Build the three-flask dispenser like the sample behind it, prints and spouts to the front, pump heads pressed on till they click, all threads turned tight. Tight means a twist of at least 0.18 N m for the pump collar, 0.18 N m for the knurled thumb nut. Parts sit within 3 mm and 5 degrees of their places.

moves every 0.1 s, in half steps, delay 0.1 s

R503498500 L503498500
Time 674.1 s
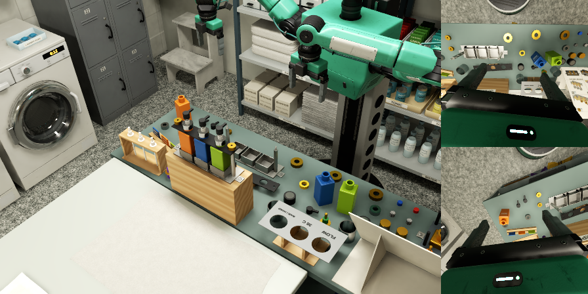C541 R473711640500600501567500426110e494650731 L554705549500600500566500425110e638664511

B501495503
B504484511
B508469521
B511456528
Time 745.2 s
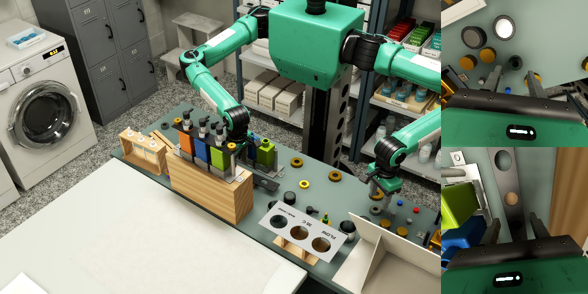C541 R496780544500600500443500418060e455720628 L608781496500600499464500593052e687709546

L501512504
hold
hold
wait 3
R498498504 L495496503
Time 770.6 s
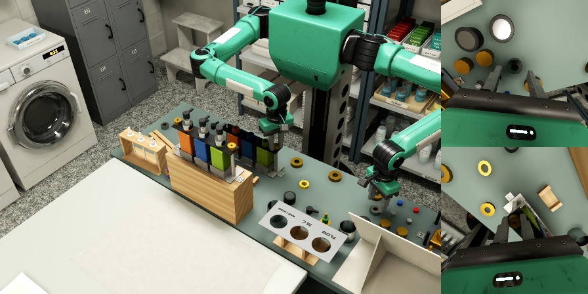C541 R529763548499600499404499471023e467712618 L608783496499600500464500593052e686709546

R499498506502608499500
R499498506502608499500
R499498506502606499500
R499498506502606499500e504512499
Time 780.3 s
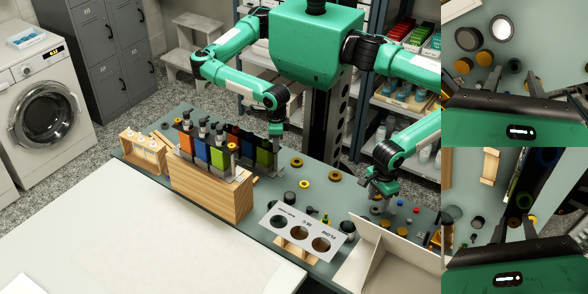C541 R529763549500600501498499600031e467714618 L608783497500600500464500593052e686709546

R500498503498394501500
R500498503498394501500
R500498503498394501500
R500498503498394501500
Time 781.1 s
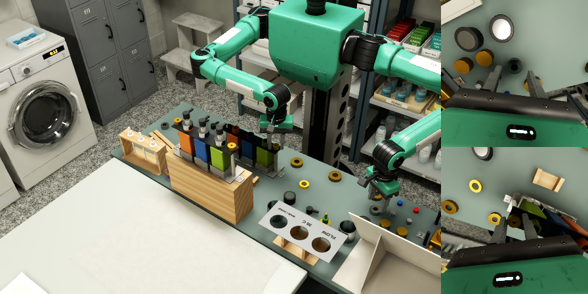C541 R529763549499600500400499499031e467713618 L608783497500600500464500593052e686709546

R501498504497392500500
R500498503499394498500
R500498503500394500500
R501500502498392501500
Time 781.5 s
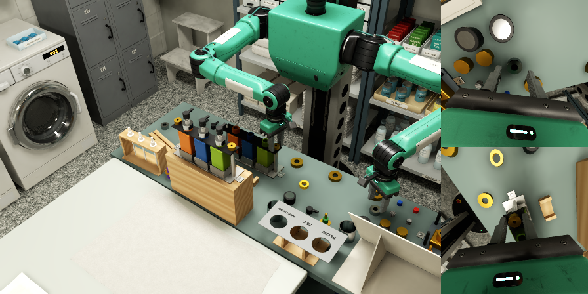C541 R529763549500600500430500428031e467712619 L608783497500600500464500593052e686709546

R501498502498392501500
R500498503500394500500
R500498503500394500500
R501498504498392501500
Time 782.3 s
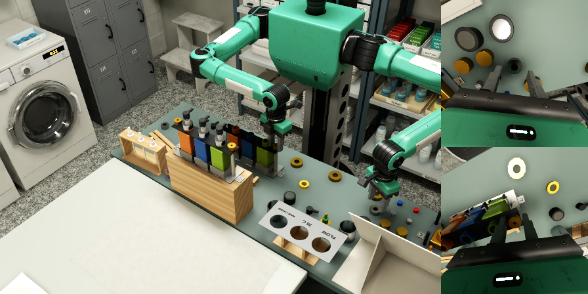C541 R529763549501600500578500438031e467712618 L608783497500600500464500593052e686709546

R500498503498394501500
R500498503498394501500
R501498504500394500500
R501498504500400500500
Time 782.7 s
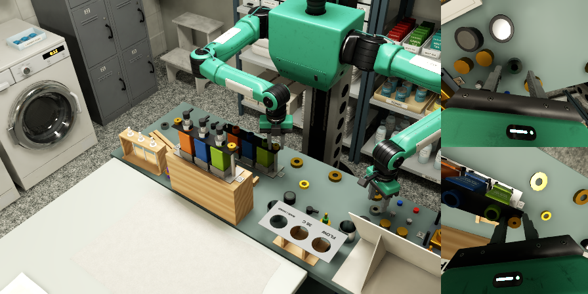C541 R529763549500600500600500502031e467712618 L608783497500600500464500593052e686709546

R500498503500436500500
hold
hold
R500498503498500501487
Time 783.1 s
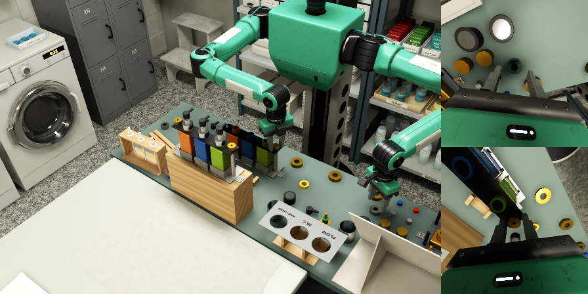C541 R529763549500600501592499539031e467712618 L608783497500600500464500593052e686709546

hold
hold
R501498504
R501498504499508498500
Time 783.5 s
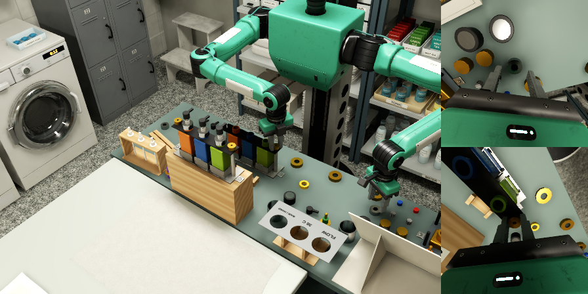C541 R529763549500600501592500539023e467712618 L608783497500600500464500593052e686709546

R501498504499544498494
R501498504502584499500
R501498504502604499500
R501498504500606497500
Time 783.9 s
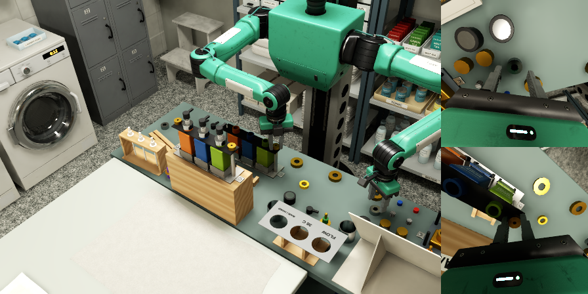C541 R529763549500600500600500499023e467712618 L608783497500600500464500593052e686709546

R501498504500606497500
R501498504500606497500
R501498504500606497500
R501498504500606497500e500510497
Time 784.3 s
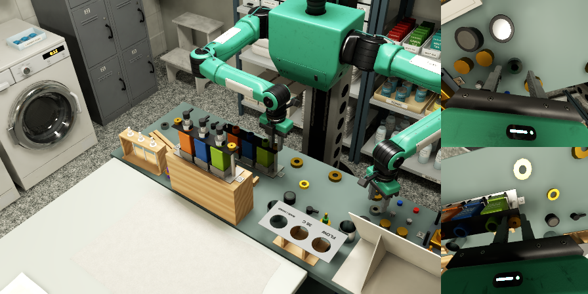C541 R529763549500600500563500422023e467711618 L608783497500600500464500593052e686709546

R498498504500606497500
R499498506500606497500
R499498506502608499500
R499498506502606499500
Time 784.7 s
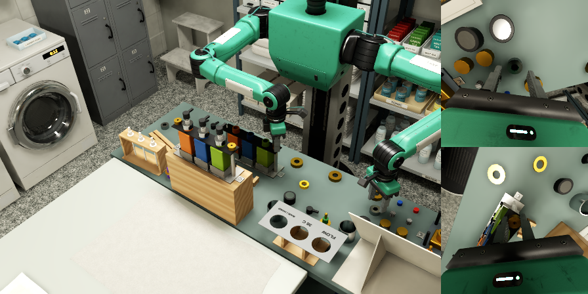C541 R529763549500600499489499401023e467712619 L608783496500600500464500593052e686709546

R499498506502606499500
R499498506502608499500
R499498506502608499500
R499498506502606499500
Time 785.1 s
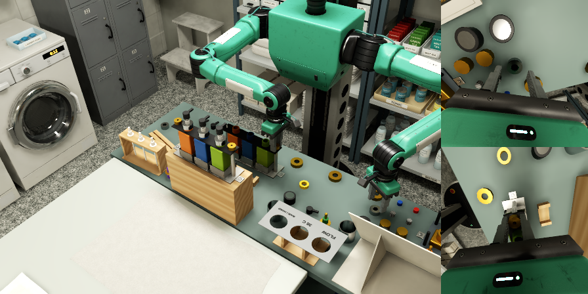C541 R529763549500600499429499430023e467712619 L608783496500600500464500593052e686709546

R499498506502606499500
R499498506502606499500
R499498506502606499500e504510495
R500498507502608499500
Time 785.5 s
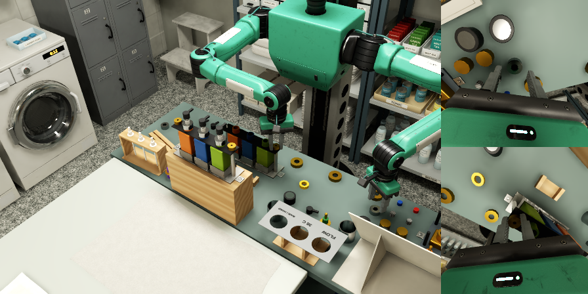C541 R529763548499600499400499510023e467712618 L608783496500600500464500593052e686709546

R500498507502608499500
R500498507500608497500
R500498507500606497500
R500498507500606497500
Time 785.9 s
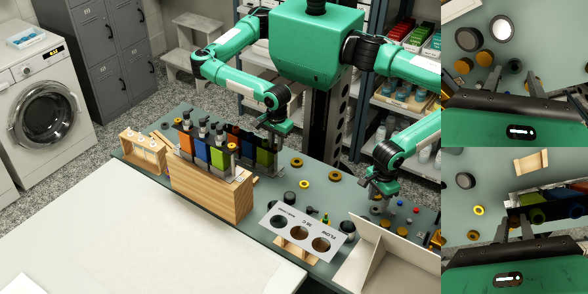C541 R529763549499600500430499571023e467713618 L608783496500600500464500593052e686709546

R500498507500606497500
R502498506500608497500
R502498506500608497500
R502498506500600497500
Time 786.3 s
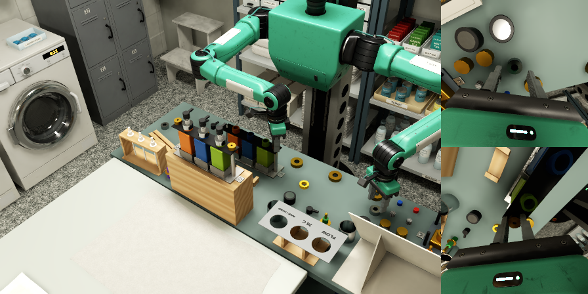C541 R529763549499600500511500599023e467713618 L608783497500600500464500593052e686709546

R502498506502562499500
R501498504502524499500
hold
hold
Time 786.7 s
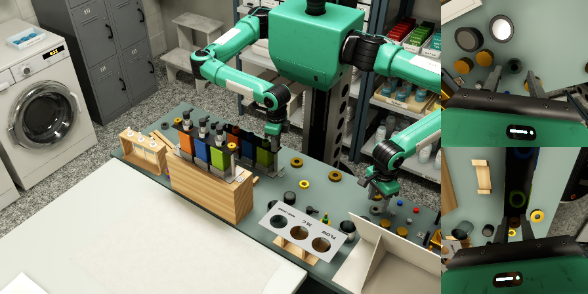C541 R529763549499600500538500593023e467713618 L608783497500600500464500593052e686709546

R501498504502498499510
R501498504502498499508
hold
hold
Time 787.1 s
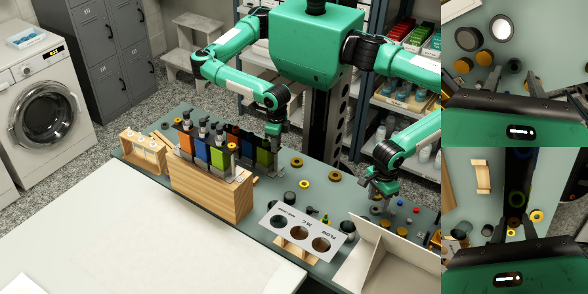C541 R529763549500600501537500593031e467713618 L608783497500600500464500593052e686709546

R500498503500478500500
R500498503500436500500
R500498503500404500500
R500498503497392500500
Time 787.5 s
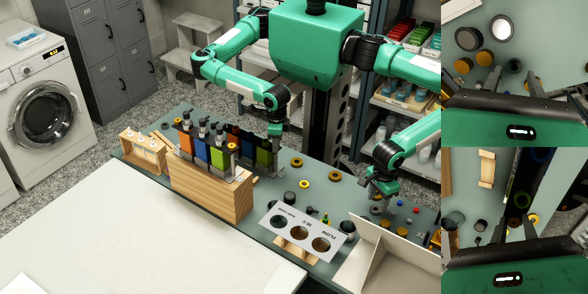C541 R529763549500600501508499600031e468713618 L608783497500600500464500593052e686709546

R500498503497392500500
R498498504498394501500
R500498503498394501500
R500498503500394500500
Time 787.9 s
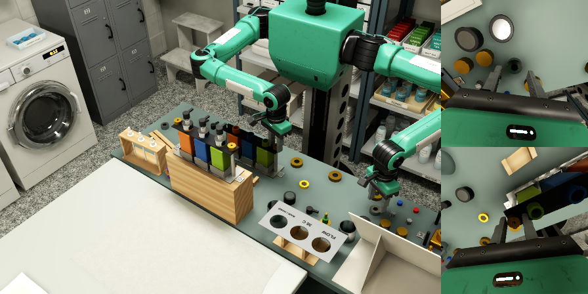C541 R529763549499600500428500569031e467713618 L608783497500600500464500593052e686709546

R500498503500394500500
R501498504498392501500
R501498504498394501500
R500498503498394501500
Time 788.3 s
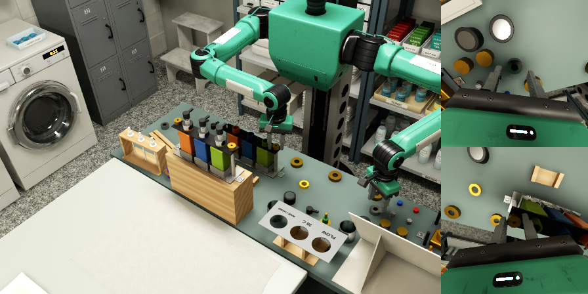C541 R529763549499600500400499508031e467713618 L608783497500600500464500593052e686709546

R500498503500392500500
R500498503500392500500
R500498503499394498500
R500498503497394500500
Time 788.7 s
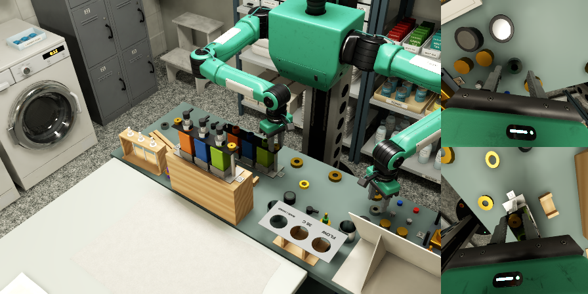C541 R529763549500600500424500435031e467712618 L608783497500600500464500593052e686709546

R500498503498394501500
R500498503498394501500
R501498502500394500500
R500498503500394500500
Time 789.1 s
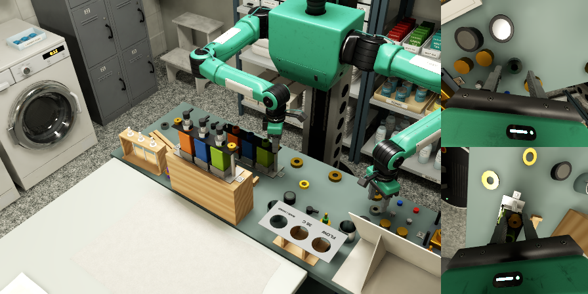C541 R529763549500600499492499400031e467712619 L608783497500600500464500593052e686709546

R501498504498392501500
R501498504498392501500
R500498503500394500500
R500498503500396500500
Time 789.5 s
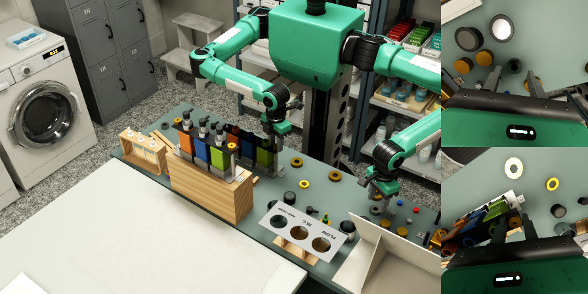C541 R529763549500600500565499424031e467712619 L608783497500600500464500593052e686709546

R500498503500416500500
R501498504498456501500
hold
R500498503500500500500
